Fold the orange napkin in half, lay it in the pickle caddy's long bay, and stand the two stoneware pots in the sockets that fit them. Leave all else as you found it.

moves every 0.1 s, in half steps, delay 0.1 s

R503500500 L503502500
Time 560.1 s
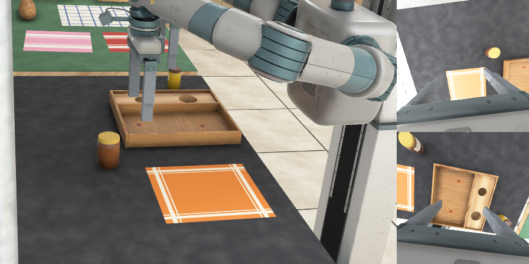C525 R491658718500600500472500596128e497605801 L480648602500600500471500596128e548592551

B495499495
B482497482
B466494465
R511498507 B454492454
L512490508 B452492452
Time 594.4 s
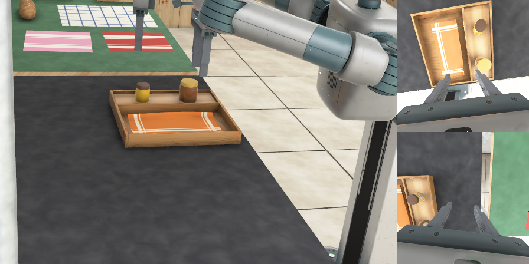C525 R466673789500600500494500600069e540614831 L517668727500600500475500597076e526598643

hold
hold
hold
hold
hold
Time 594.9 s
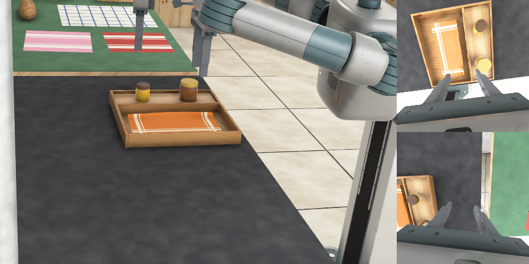C525 R466673789500600500494500600069e540614831 L517668727500600500475500597076e526598643

done
